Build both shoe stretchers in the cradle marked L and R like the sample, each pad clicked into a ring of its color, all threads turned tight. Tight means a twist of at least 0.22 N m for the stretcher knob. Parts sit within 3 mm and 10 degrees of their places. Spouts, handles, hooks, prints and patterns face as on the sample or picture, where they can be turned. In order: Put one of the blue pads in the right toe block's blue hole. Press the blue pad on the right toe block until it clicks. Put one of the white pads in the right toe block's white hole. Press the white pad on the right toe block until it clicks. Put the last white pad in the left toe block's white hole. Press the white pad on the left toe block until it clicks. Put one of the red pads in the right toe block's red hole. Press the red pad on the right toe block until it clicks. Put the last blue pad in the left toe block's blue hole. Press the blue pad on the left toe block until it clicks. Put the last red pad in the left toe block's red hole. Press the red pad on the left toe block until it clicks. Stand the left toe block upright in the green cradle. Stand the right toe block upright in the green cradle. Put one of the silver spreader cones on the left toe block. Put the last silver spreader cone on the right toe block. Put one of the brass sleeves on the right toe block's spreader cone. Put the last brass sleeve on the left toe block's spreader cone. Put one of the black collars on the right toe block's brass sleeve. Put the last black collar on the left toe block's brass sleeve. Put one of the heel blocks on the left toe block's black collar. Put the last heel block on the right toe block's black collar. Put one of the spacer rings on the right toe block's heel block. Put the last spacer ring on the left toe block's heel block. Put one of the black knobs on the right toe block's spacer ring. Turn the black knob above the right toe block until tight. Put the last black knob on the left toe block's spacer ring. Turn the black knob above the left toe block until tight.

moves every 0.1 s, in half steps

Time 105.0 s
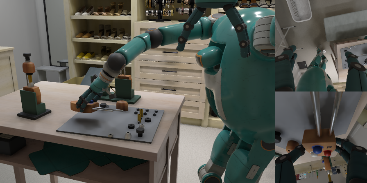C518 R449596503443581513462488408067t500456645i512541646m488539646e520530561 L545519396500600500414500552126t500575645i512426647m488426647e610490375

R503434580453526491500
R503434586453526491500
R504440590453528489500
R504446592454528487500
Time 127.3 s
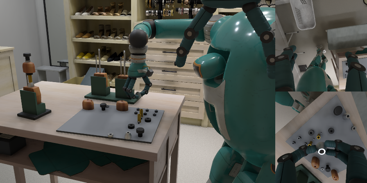C518 R503585496500600501424501435018t500481629i512516631m488517630e516522568 L538519353500600500412500548126t500575645i512426647m488426647e604490334

R480434571500488500500e537448560
R479438575501488498500e542454557
R479442577501488498500
R476442579500488500500
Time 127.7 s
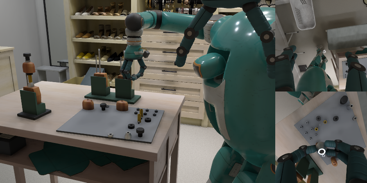C518 R498569515500600501432501427018t500481629i512516631m488517630e526511581 L538519353500600500412500548126t500575645i512426647m488426647e604490334

R478448581502488501500
R478450581502488501500
R477450583500488500500
R476454587500488500500
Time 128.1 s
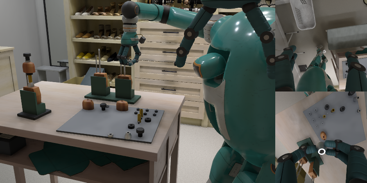C518 R494557533500600501439500421018t500481629i512516631m488517630e537505591 L538519353500600500412500548126t500575645i512426647m488426647e604490334

R474458588500488500500
R474462588502486499500
R476464589502486501500
R475468591500488500500i500492496m500492497
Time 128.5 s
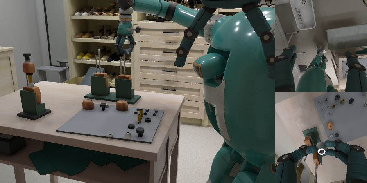C518 R489549553500600501447501415018t500481629i512516631m488517630e547501596 L538519353500600500412500548126t500575645i512426647m488426647e604490334

R475472593500488500500m500493497
R474480588502488501500m500492496e519488507
R477488583502490501500t500507497
R483496564502492501500
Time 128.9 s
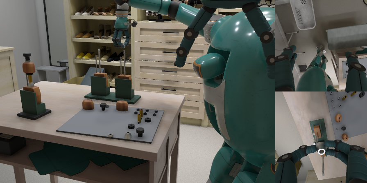C518 R484545572501600501454501411018t500481629i512516630m488517630e552499598 L538519353500600500412500548126t500575645i512426647m488426647e604490334

R488504544502494501500
R492506523
R497506510
R499504502
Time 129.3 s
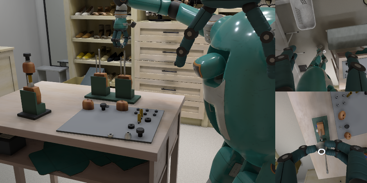C518 R483546577501600502455502411018t500481629i512516630m488517630e552499599 L538519353500600500412500548126t500575645i512426647m488426647e604490334

R500502500500498500500
hold
R500500500
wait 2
R509500496
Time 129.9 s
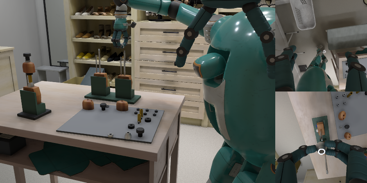C518 R483546577501600501456502410018t500481629i512516630m488517630e552499599 L538519353500600500412500548126t500575645i512426647m488426647e604490334

R517504492
R519508491
R515514492
R507514496
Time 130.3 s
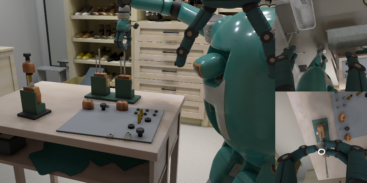C518 R486548575501600502456502410018t500481629i512516630m488517630e555499600 L539519353500600500412500548126t500575645i512426647m488426647e604490334

R502514501500500500500
R500516500501500504500
R500518500504500509500
R500526500508500517500
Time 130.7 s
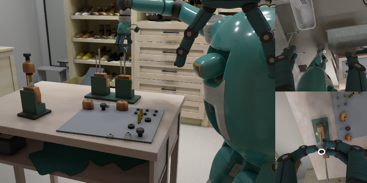C518 R486552575497600503456502410018t500481629i512516630m488517630e557499601 L538519353500600500412500548126t500575645i512426647m488426647e604490334

R500534500512500524500
R502538501515500529500
R502540501516500531500
R502540501516500533500
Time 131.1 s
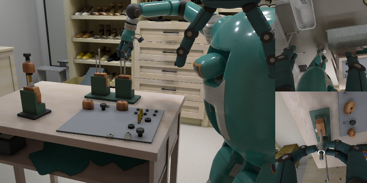C518 R486560576477596514456503410017t500481629i512514629m488516630e565497603 L538519353500600500412500548126t500575645i512426647m488426647e604490334

R501540498514500533500i500495498
R501538498510500525500
R500536500508500517500
R500540500
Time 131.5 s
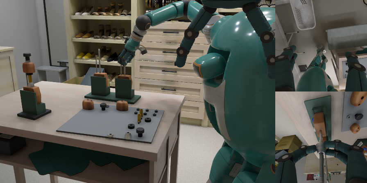C518 R486568576459588522456502410016t500481629i512514629m488515630e569496604 L539519353500600500412500548126t500575645i512426647m488426647e604490334

R500546500501500502500
R500546500
R500540500
R500530500
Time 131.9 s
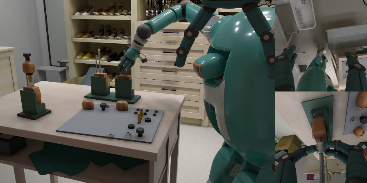C518 R486577576458588523456503410016t500481629i512514629m488515630e566499604 L538519353500600500412500548126t500575645i512426647m488426647e604490334

R500520500
R500510500i500496499m500494497
hold
hold
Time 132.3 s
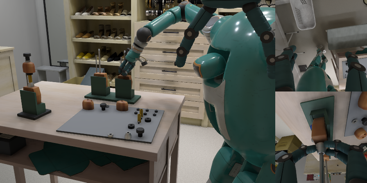C518 R486580575458588523456503410016t500481629i512514629m488515630e565500604 L538519353500600500412500548126t500575645i512426647m488426647e604490334

R500502500500498500500t500504498i500498500m500497498
R500500500502496499500t500499500i500499500m500499500
R499500502t500498500i500501500m500502500
R500498500t500497500i500503500m500503500
